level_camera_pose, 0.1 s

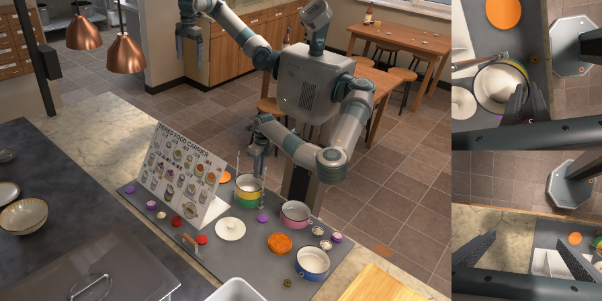R -147 644 1601, 0 100 0, 72 0 -69, 128. L 183 974 1176, 1 100 -1, 68 0 74, 15. Base. Camera 1102, 3 59 81, 100 -4 0
R463661650500600500572500431128 L546744544501600499568500574015 B500500500

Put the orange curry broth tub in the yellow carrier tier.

L541737537501600499569500572015
